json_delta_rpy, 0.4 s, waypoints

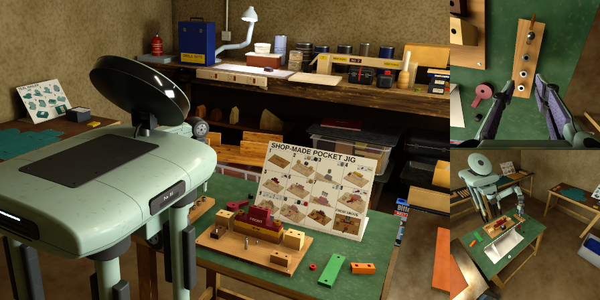R 649 156 945, 0 -1 -100, -18 98 -1, 39. Base. Camera -629 -658 1691, 82 45 -36, 49 -87 2

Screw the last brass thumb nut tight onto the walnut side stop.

{"arm": {"position": {"x": 78.6, "y": 92.5, "z": -39.3}, "rotation": {"roll": 0.5, "pitch": 0.4, "yaw": 27.2}}, "base": {"forward": 0.0, "left": -0.1, "turn_left": 0.0}}
